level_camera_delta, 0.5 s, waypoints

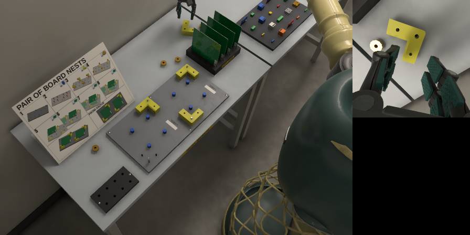R 49 1238 1308, -1 100 0, -99 -1 14, 50. Base. Camera 1317, 0 86 50, 100 0 0

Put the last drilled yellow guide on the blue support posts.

R501511505501501500500 B500500500
